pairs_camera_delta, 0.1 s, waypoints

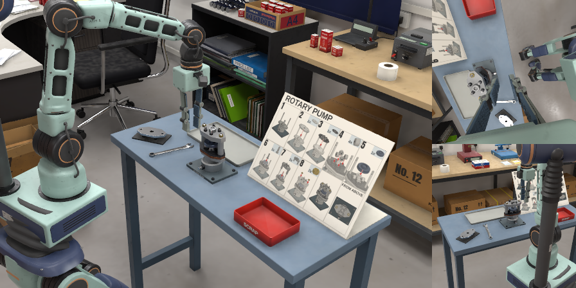R -75 -65 1669, -2 88 48, -76 30 -58, 30. Base. Camera 981, 2 -87 -49

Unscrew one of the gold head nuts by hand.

position x=+20 y=-29 z=+52 rotation rx=-1.1 ry=+43.3 rz=+23.9 grip=-1 | base forward=+0 left=+1 turn_left=+0.0
